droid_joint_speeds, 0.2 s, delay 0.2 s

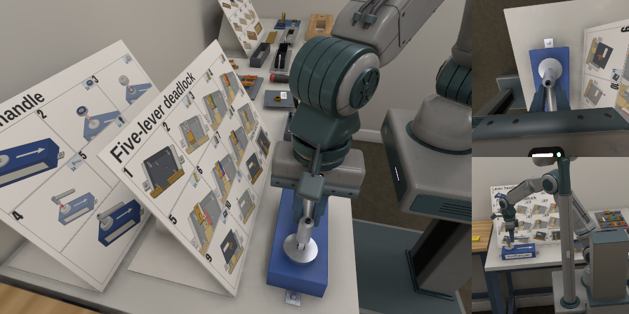R joints -51 31 1 93 1 57 141, 389 423 109, -3 0 -100, 100 0 -3, 17. Torso joints 486. Base. Camera 420 712 452, 21 -74 -64, -97 -26 -2

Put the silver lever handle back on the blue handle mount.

[-0.01, 0.04, 0.00, 0.02, 0.00, -0.06, 0.00, 1.00, 0.000, 0.000, 0.000, 0.00]
